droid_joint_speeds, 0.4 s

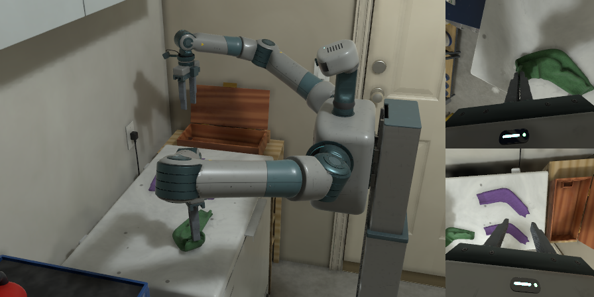R joints 111 39 -93 77 -76 103 -129, 678 -300 1136, 0 0 -100, -19 -98 0, 62. L joints 110 43 -119 126 97 -78 113, 464 242 911, -10 14 -99, 58 -80 -17, 3. Torso joints 670. Base. Camera 4 1402 1854, 27 -85 -45, -96 -29 -2

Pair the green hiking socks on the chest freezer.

[0.00, 0.00, 0.00, 0.00, 0.00, 0.00, 0.00, 0.52, -0.19, -0.77, -0.10, -0.67, 0.23, -0.41, -0.36, 1.00, 0.000, 0.000, 0.000, 0.000]
